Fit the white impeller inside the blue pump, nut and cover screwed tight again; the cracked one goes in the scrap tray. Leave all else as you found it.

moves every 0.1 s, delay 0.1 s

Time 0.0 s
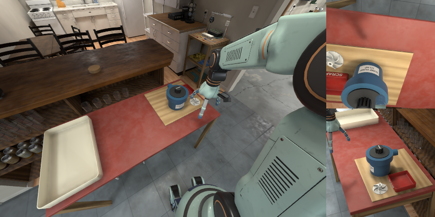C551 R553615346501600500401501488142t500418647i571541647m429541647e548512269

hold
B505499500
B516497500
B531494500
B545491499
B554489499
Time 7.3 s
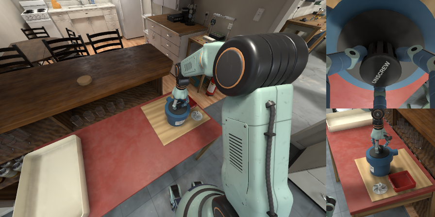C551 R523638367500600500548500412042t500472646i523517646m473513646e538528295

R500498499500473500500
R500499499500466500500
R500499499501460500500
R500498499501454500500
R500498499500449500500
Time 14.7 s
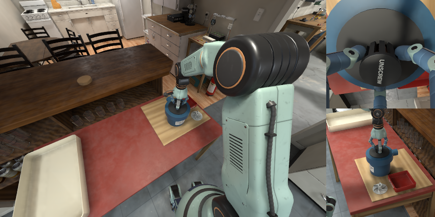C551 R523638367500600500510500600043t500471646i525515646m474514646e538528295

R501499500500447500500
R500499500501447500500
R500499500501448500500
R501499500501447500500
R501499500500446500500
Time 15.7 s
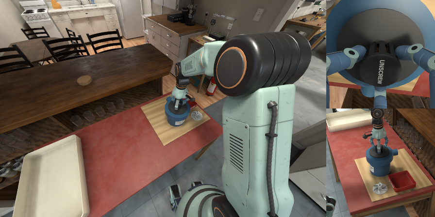C551 R523637367500600500404500471043t500471646i525515646m474514646e538528295

R500499500500447500500
R500499500501447500500
R500499500501447500500
R500499500500450500500
R500499500500468500500
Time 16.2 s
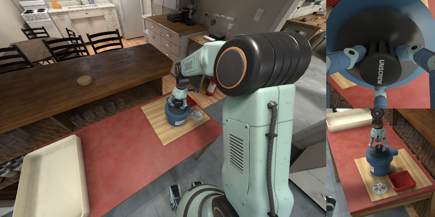C551 R523637367500600500480500402043t500471646i525515646m474514646e538528295

Rm532484482
hold
R500499500500500501500
hold
hold
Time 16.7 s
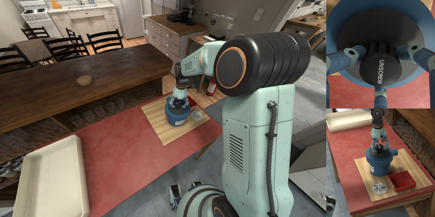C551 R523637367500600500499500400043t500471646i525515646m474515646e538528294

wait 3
R500498500
hold
hold
R500498499500500500500t500513495i484488493m518491493
Rt500499500i499500500m501500500
R500499500500502500500t500498500i502501500m498501500
R500499500500506500500t500497500i503502500m497502500
R500499500500519500500t500495500i505503500m496503500
R500500500500533500500t500495500i505503500m496503500
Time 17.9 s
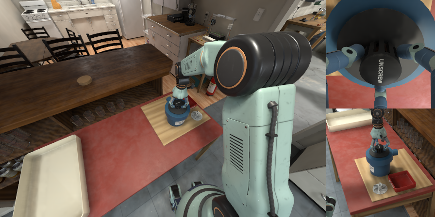C551 R523637367500600500491500400050t500467646i528517646m471516646e538528294

R500500500500544500500t500497500i503501500m497502500
R500500500499551500500
R500500500499554501500
R500501500500555500500
R500500500500555500500
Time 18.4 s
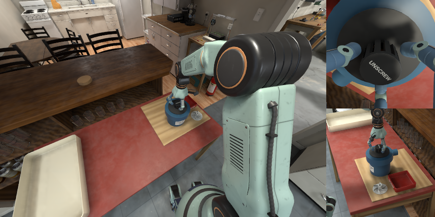C551 R523637367500600500423500436058t500463646i532518647m468519646e538528294

R500500500500555500500
R501500500499555500500
R500500500499554500500
R500500500500554500500
R500500500500555500500
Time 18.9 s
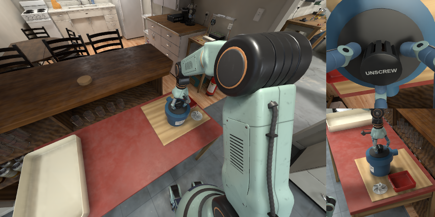C551 R523637367500600500409500542058t500463646i532518647m468519646e538528294

R500500500500555500500
R500500500499555500500
R500500500499554501500
R500500500500555501500
R500500500500555500500
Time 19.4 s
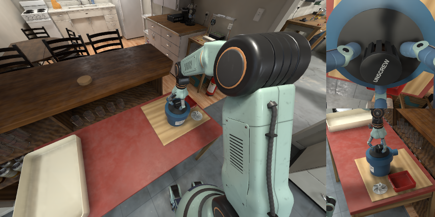C551 R523637367500600500478500597058t500463646i532518647m468519646e538528294

R500500500500551500500
R500500500500532500500
hold
hold
hold
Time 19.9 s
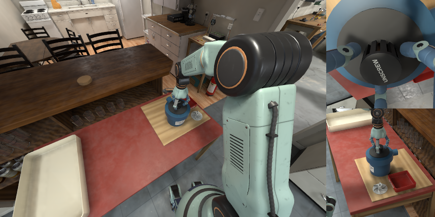C551 R523637367500600500546500589058t500463646i532518647m468519646e538528294

hold
hold
R500501500
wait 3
Rt500504500i496498500m504497500
hold
Rt500504500i496498500
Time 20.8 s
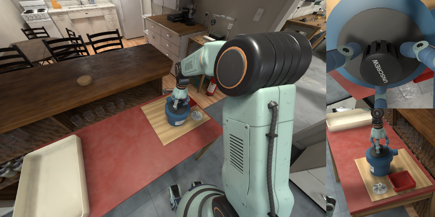C551 R523637367500600500545500589057t500464646i532518647m469518646e538528294

Rt500504500i496498500m504498500
Rt500504500i496498500m504498500
Rt500504500i496498500m504498500
Rt500504499i494496498m506497498
Rt500514495i481489492m518490492
Rt500523490i470483483m529483484
Rt500526488i467481480m532481481
R500499500500489500500m531482481
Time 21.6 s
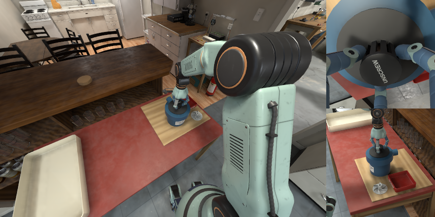C551 R523637367500600500545500589043t500471646i526515646m475515646e538528294

R500499500500467500500i468482481
R500499500500452500500
R500498500500447500500i469481481
R500498500501446500500
R500498499501446500500
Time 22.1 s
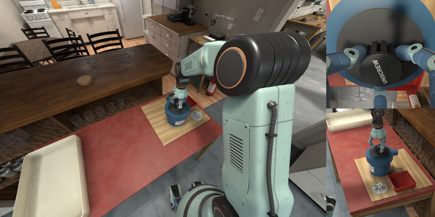C551 R523637367500600500486500599042t500471646i525515646m475514646e538528294

R500498499500446500500
R500498500500446500500
R500498500501446500500
R500498500501447500500
R500497500501446500500
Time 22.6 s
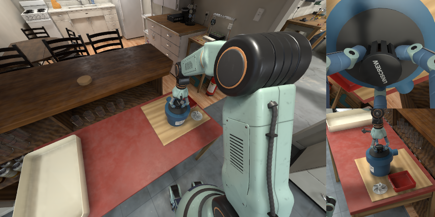C551 R523637367500600500409500542042t500471646i525515646m475514646e538528294

R500497500500446500500
R500497500500447500500
R500497500501447500500
R500497499501446500500
R500497499501447500500
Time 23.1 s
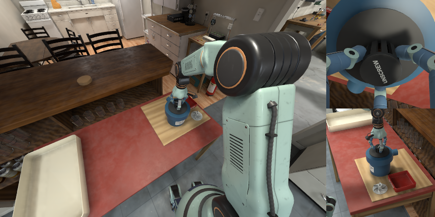C551 R523637367500600500422500438042t500471646i525515646m475514646e538528294

R500497500501446500500
R501496500501447500500
R500496500500458500500i470480481m532484481
R500499499500480500500
R500501500500495500500
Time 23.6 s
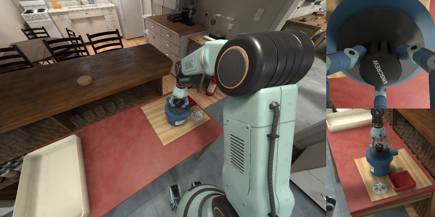C551 R523636367500600500494500400042t500471646i525515646m475514646e538527294

hold
hold
R500492500
R500484500
R500477499
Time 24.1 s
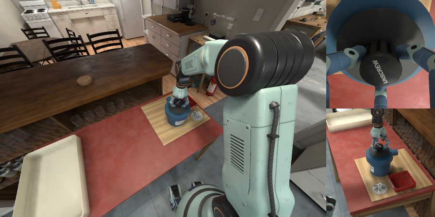C551 R523633367500600500498500400042t500471646i526514646m475515646e539526292

R498475499500501500500
R489477502500506500500
R478482505499514500500
R464489508499526500500
R454496511500535500500
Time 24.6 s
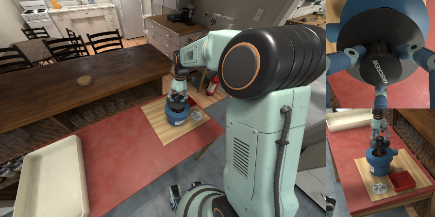C551 R518623368500600500488500401042t500471646i526514646m475515646e537525290

R450499511500539500500
R450501511500541501500
R452506511500541501500i469482481m531482482
R455513510499541501500
R463524508499538500500
